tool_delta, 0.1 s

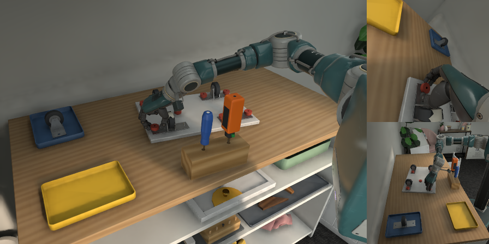R -84 517 788, 2 98 21, -100 1 5, 27, tips 17 26 124, 24 68 125, 5 68 125, -9 40 62, -21 39 56. Base. Camera 557, 1 54 84, 100 -3 0

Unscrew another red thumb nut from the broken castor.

R500500501502500507504t500498500i500502499m500502500r500500500l500500500 B500500500
